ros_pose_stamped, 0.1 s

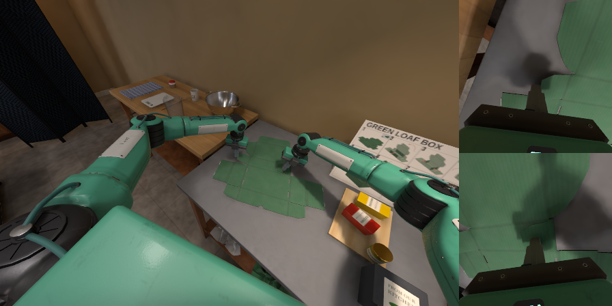R 713 -19 20, -2 26 -97, 9 -96 -26, 0. L 689 242 32, 0 -2 -100, 11 -99 2, 0. Base. Head 24 45. Camera 128 35 646, 64 29 -71, 41 -91 0
right_pose: {position: {x: 0.7128, y: -0.0192, z: 0.0203}, orientation: {x: -0.991, y: -0.045, z: 0.006, w: 0.129}}
right_gripper: {position: 0.0000}
left_pose: {position: {x: 0.6894, y: 0.2423, z: 0.0322}, orientation: {x: 0.999, y: 0.053, z: -0.002, w: 0.009}}
left_gripper: {position: 0.0000}
base: {forward: 0.0000, left: 0.0000, turn_left: 0.000}
head: {pan: 0.420, tilt: 0.786}

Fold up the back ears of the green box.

right_pose: {position: {x: 0.7128, y: -0.0180, z: 0.0115}, orientation: {x: -0.990, y: -0.045, z: 0.007, w: 0.130}}
left_pose: {position: {x: 0.6917, y: 0.2263, z: 0.0510}, orientation: {x: 0.998, y: 0.049, z: -0.001, w: 0.051}}
